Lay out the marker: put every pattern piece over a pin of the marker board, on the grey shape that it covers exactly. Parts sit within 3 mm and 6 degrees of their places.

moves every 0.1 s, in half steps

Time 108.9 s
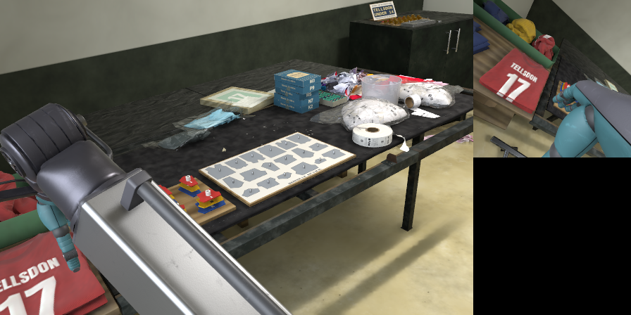C526 R431590374500600500455500589093t515490622i521603619m504605623r487605619l472601598e464554340

R501500503
hold
Ri501500500r500493502l500498501
Ri502500500m501500500r500464501l501481507
Rm502500500r501442485l504457503
Rm502500500r503439464l509440482
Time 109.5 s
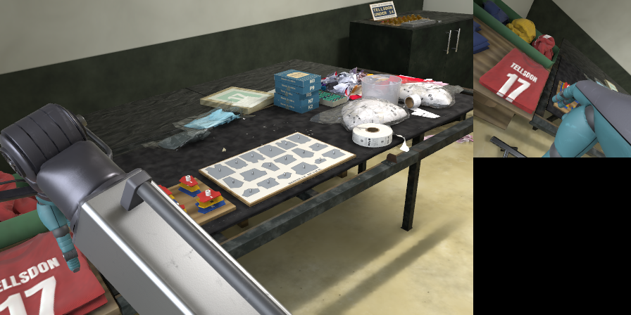C526 R431590374500600500455500589093t515490622i523603619m505605623r487570620l473581605e464554340

Ri501500500r504462462l509452467
Rr503484472
Rr501496491l503493484
Rr500499497
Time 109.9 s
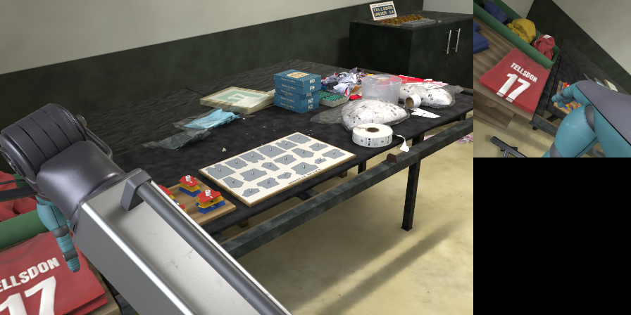C526 R431590374500600500455500589093t515490622i524603619m506605623r491532582l481534574e464554340

R502498501r500499498l501499498
R502490501r500500496e500492500
R501482503e498482499
R501474503r500500498e498474499
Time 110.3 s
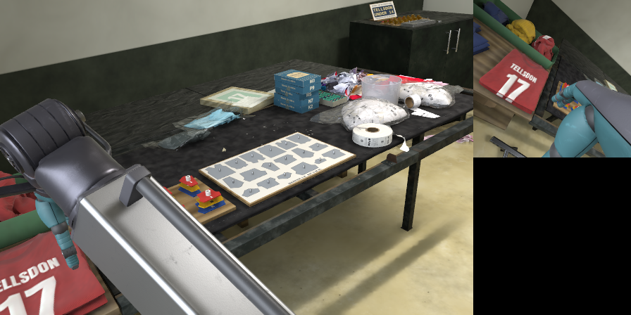C526 R431588374500600500455500589093t515490622i524603619m506605623r491532579l482532571e464552340

R501466503e500466500
R501458503e500458500
R501450503e499452502
R501450503e500450500
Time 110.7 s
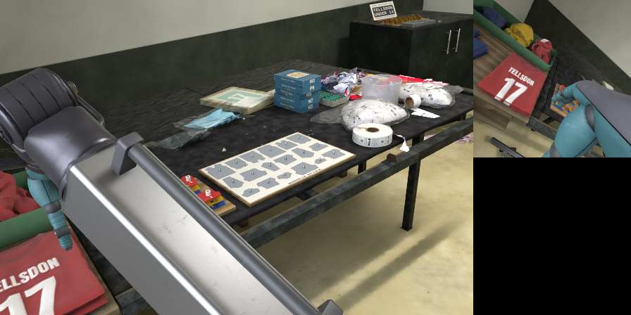C526 R430581374500600500455500589093t515490622i524603619m506605623r491532579l482532571e464543340

R502458501e500458500
R502458501e500458500
R501454503e500454500
R501454503e500454500
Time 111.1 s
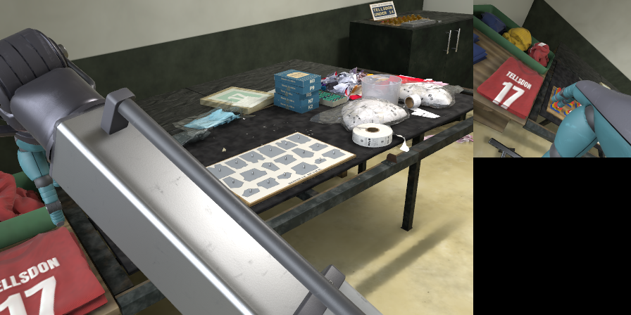C526 R430569374500600500454500589093t515490622i524603619m506605623r491532579l482532571e464533340

R503460504e500460500
R503460504e500460500
R501456503e500456500
R501458503e500458500
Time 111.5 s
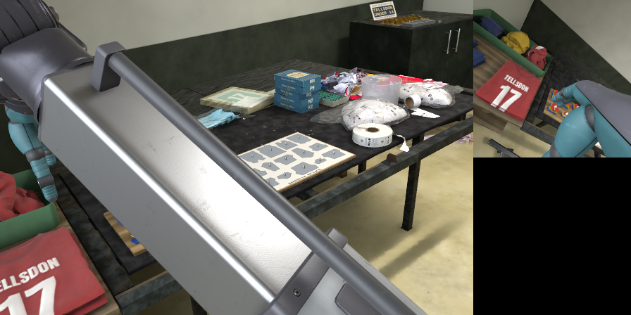C526 R431561374500600500455500589093t515490622i524603619m506605623r491532579l482532571e464524340

R502464501e500464500
R502462501e500462500
R501456503e500456500
R501458503e500458500
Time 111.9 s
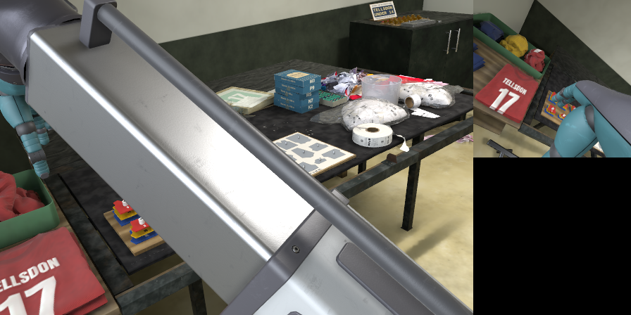C526 R431551374500600500454500589093t515490622i524603619m506605623r491532579l482532571e464515340

R501466503e498466499
R501464503e500464500
R501460503e500460500
R503462504e500462500
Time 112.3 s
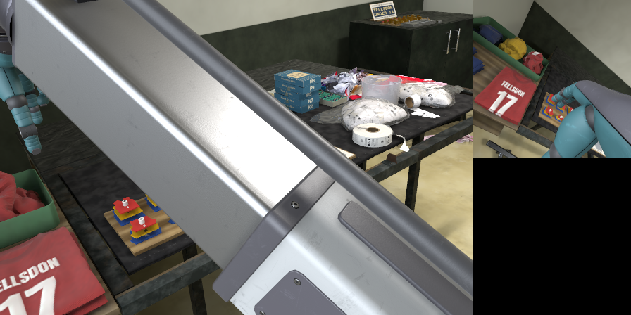C526 R430543374500600500455500589093t515490622i524603619m506605623r491532579l482532571e464507340

R503460504e500460500
R501456503e500456500
R501458503e498458499
R501458503e500458500
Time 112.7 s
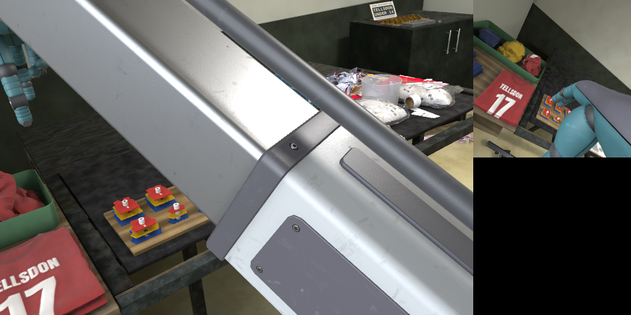C526 R430534374500600500455500589093t515490622i524603619m506605623r491532579l482532571e464498340

R501460503e500460500
R501466503e498466499
R502464501e500464500
R503462504e502460501
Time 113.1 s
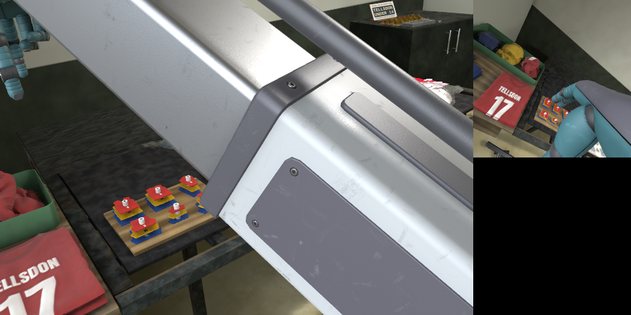C526 R430526374500600500455500589093t515490622i524603619m506605623r491532579l482532571e464490340

R503468504e500466500
R501478503
R501486503e498486499
hold
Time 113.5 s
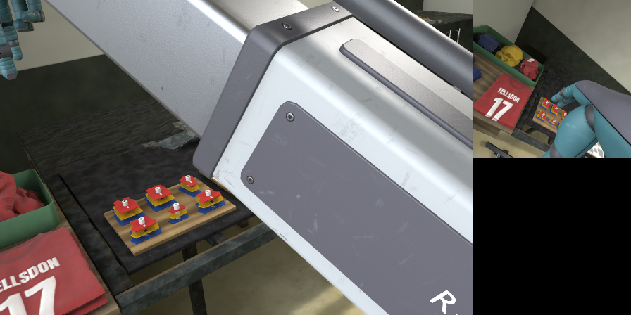C526 R431521374500600500455500589093t515490622i524603619m506605623r491532579l482532571e464484340

hold
hold
hold
hold
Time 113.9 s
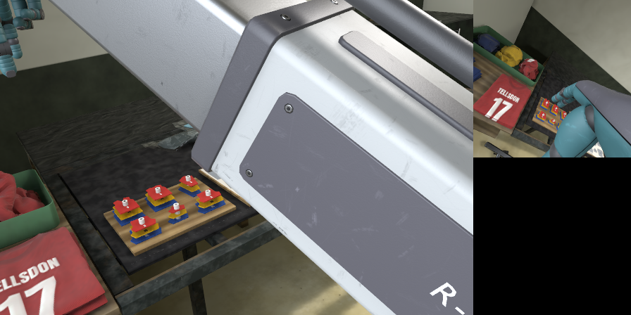C526 R431521374500600500455500589093t515490622i524603619m506605623r491532579l482532571e464484340

R511504510500504500500t500502500i500499501m500498500
R525512521499510502500t500506500i500496502m500494500
R546524538499520502500t500509500i500492502m500491500
R567534550500530500500t500510500i500490503m500490500
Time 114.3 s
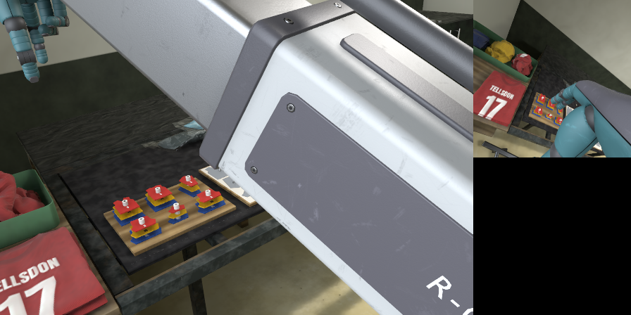C526 R438524380499600500465500594085t515497622i524597621m506598623r491532579l482532571e467487342

R589544560498540499500t500511500i500491502m500489500
R600552563498544499500t500511500i500493502m500489500
R608554561501546498500t500511500i500492501m500489500
R613554556501548498500t500508500i500491501m500489500
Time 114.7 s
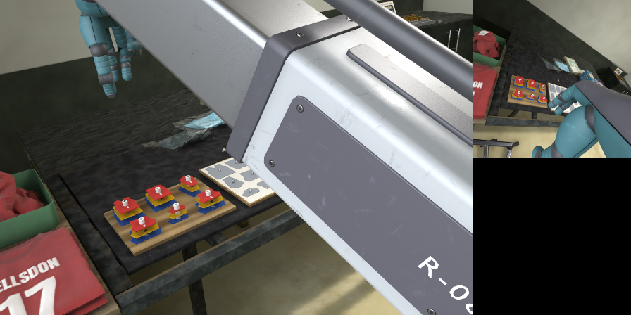C526 R459536392499600500497500600060t515510622i524587623m506584623r491532579l482532571e479496349

R615556548501548498500t500506500i500490500m500489500
R617556543501548498500t500505500i500490500m500489500
R620556537499550497500t500505500i500492500
R620558531499550497500t500506500i500492500m500495500
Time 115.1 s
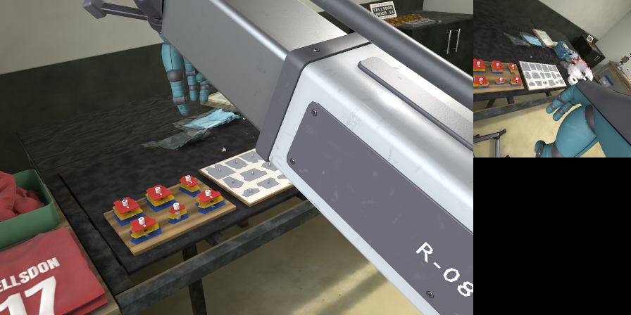C526 R484548401499600499533501594042t515517622i524575623m506572623r491532579l482532571e492507356

R621558525501550498500t500507500i500494500m500496500
R622558518501550498500t500507500i500494500
R622560509499552497500t500501499i500495499m500496499
R621562502499552497500t501515495i499489498m500490497r500499496l501500497
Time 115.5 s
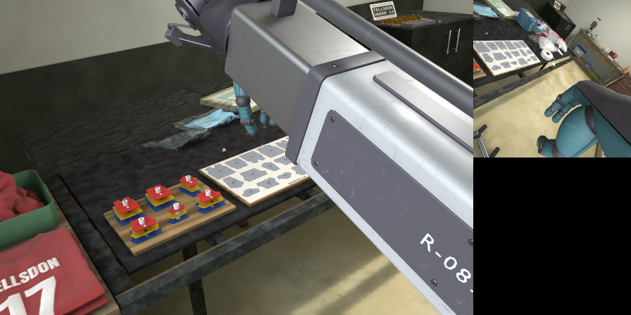C526 R507559403499600500562501579030t515523622i524568623m506569623r491532579l482532571e506519360

R622562496499552497500t500502500i500500499m501500500r500500499l501500500
R618560490499552497500t500505499i500499500m500499500r500500499
R604556486499548497500t499496502i500505501m500505501r500500501l500500502
R587548484499542497500i500503501m500503501
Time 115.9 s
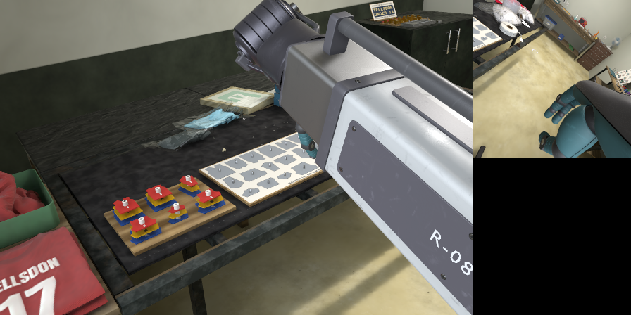C526 R532572401499600500586501551022t516529621i524566623m506566622r491531578l482532570e520530363

R561534487498532499500
R537520491500520500500
R517510497
hold
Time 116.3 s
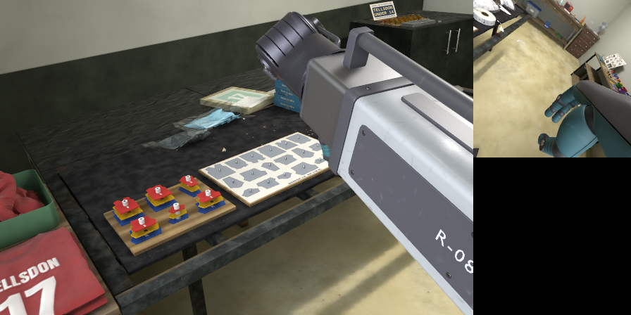C526 R541577399499600500593501536027t515527622i524569623m506569623r491531579l482532571e526534364

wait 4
R501500503
hold
hold
hold
B501498500
B504493500
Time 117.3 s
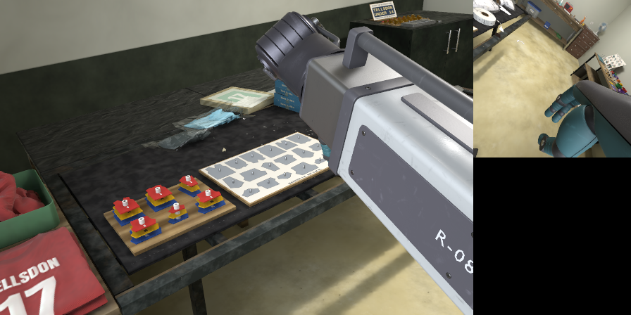C526 R541577399500600500593500536027t515527622i524569623m506569623r491531579l482532571e527534364

B509485500
B514477500
B518470500
R502502505 B522463500
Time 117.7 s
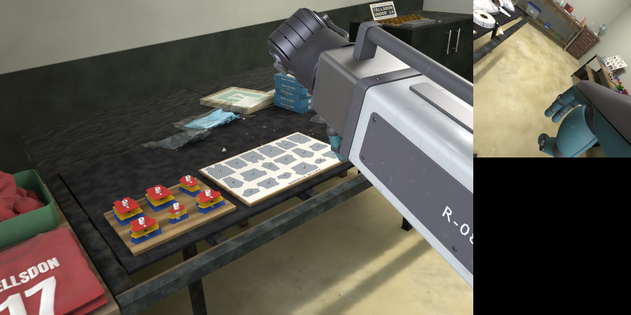C526 R547577408500600500593500536027t515527622i524569623m506569623r491531579l482532571e532534373

B526457500
B529452500
B532448500
B534444500
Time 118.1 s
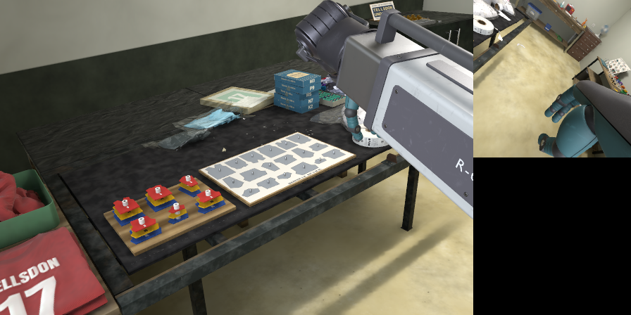C526 R560577429500600500593500536027t515527622i524569623m506569623r491531579l482532571e545534394

B535441500
B536441500
B536441500
B535441500
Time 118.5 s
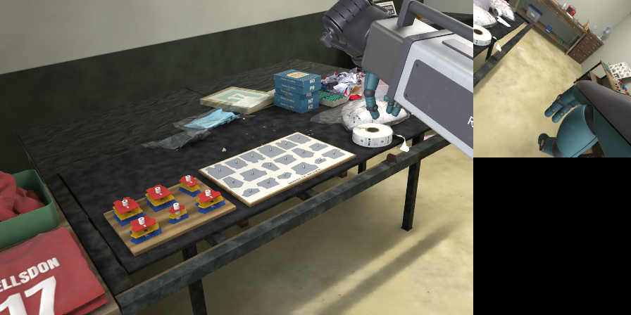C526 R575577454499600500593500536027t515527622i524569623m506569623r491531579l482532571e560534419

B534443500
B533446500
B530451500
B526456500
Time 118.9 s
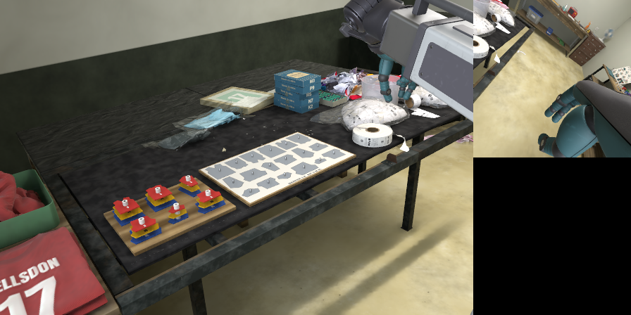C526 R590578478499600500593501536027t515527622i524569623m506569623r491531579l482532571e575534442

B523462500
B519468500
B515475500
B510483500
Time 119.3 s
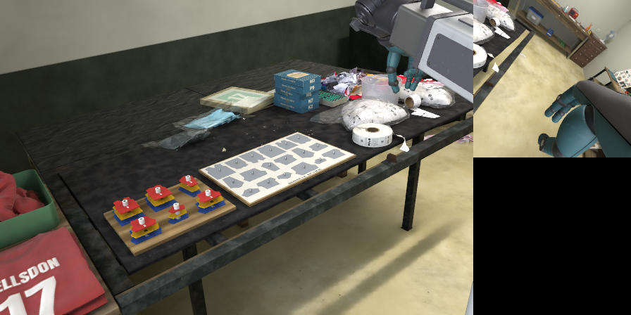C526 R598578491499600500593501536027t515527622i524569623m506569623r491531579l482532571e584534456

B506491500
B503496501
B506495506
B512489514
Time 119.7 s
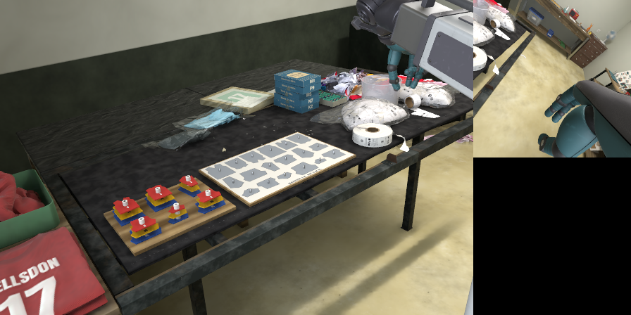C526 R599577494499600500593500537027t515527622i524569623m506569623r491531579l482532571e585534460

B519481521
B525475527
B531471534
B536467540
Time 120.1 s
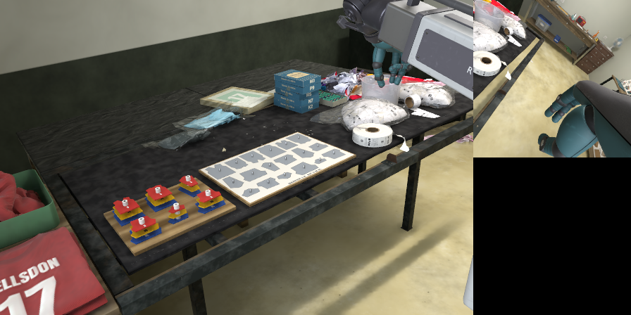C526 R592577506499600500590500544027t515527622i524569623m506569623r491531579l482532571e580534470

B540462544
B544458548
B548456552
B550454554
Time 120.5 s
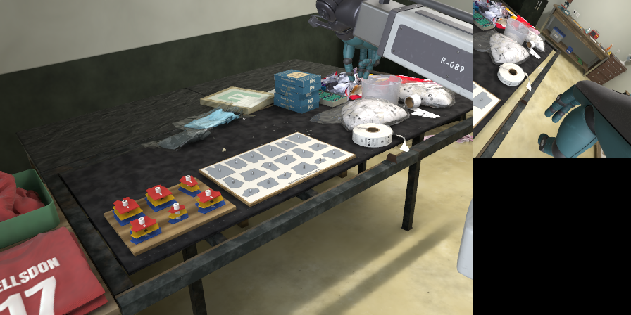C526 R576577524499600500582500557027t515527622i524569623m506569623r491531579l482532571e570534486

B551453555
B551453556
B551454555
B549455553
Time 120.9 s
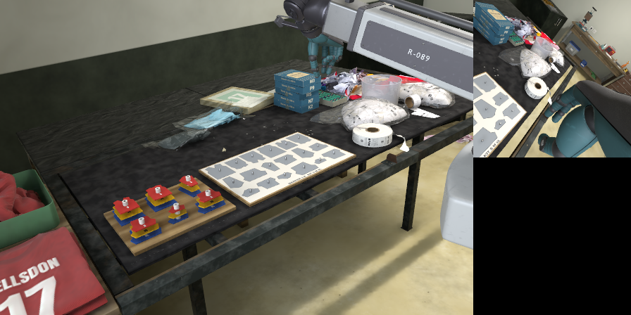C526 R555577541499600500572500570027t515527622i524569623m506569623r491531579l482532571e555534503

B546457551
B543460548
B539463543
B535467537
